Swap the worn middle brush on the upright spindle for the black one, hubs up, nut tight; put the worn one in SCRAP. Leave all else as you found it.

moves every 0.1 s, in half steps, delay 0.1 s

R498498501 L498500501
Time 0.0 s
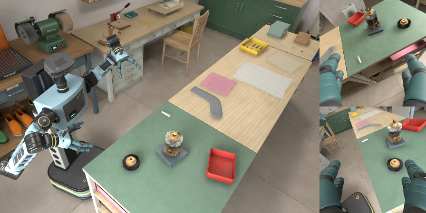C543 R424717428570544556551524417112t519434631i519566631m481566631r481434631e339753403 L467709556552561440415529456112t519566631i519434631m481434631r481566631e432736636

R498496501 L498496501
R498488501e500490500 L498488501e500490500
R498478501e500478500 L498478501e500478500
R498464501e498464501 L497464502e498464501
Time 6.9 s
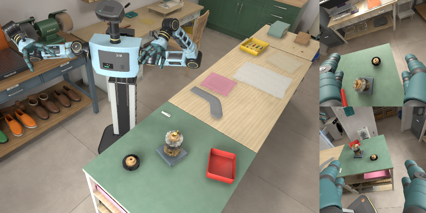C543 R364661502573545449435524428112t519434631i519566631m481566631r481434631e316697577 L499654497457561433434529569112t519566631i519434631m481434631r481566631e566680554

B499509487
hold
hold
hold
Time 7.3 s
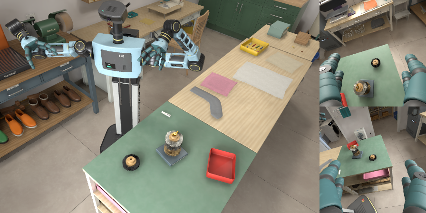C543 R364661505571545446432524431112t519434631i519566631m481566631r481434631e319697582 L499654495454561435437529572112t519566631i519434631m481434631r481566631e568680549

hold
hold
hold
L501510490506490494500t500493500i500507500m500507500r500493500
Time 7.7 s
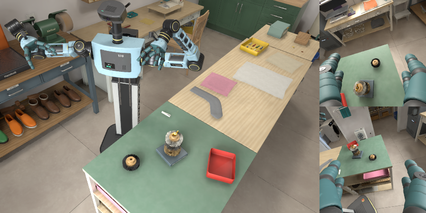C543 R363661505571544446432524431112t519434631i519566631m481566631r481434631e319697582 L498654495454561435437529572112t519566631i519434631m481434631r481566631e568680549

L498522476513480490500t500488500i500512500m500512500r500488500
L496546449522466490500t500488500i500512500m500512500r500488500
L499568427525456495500t500489500i500511500m500511500r500489500
L508586414525450499500t500489500i500511500m500511500r500489500
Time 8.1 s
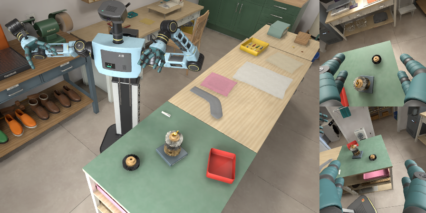C543 R364661506571544446432524431112t519434631i519566631m481566631r481434631e319697582 L498657491462566435432527568095t519555631i519444631m481444631r481556631e566678545

L518596413523448503500t500489500i500511500m500511500r500489500
L531600422520448507500t500489500i500511500m500511500r500489500
L541602427517448509500t500489500i500511500m500511500r500489500
L553604436515450510500t500489500i500511500m500511500r500489500
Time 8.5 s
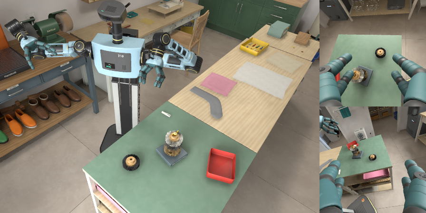C543 R363661505571544446432524431112t519434631i519566631m481566631r481434631e319697582 L500673476480576438414518548069t519541631i519456631m481456631r481544631e563679539

L561604441513450511500t500495500i500510500m500510500r500490500
L568604451511450510500t500496500i500505500m500505500r500495500
L575602458509450511500t500499500i500501500m500501500r500499500
L582602466507450512500t500492498i500509498m500509498r500491498
